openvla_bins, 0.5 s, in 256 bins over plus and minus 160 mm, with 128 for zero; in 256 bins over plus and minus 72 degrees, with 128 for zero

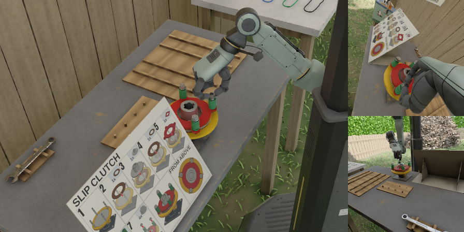R 116 -62 1503, 4 73 68, -93 27 -23, 7, tips 23 37 129, 25 72 131, 8 54 77, -14 51 68. Base. Camera 1149, -6 -72 -69

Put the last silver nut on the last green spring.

128 130 130 128 128 128 19 128 123 130 127 133 130 128 128 127 128 128 128 128 128 128
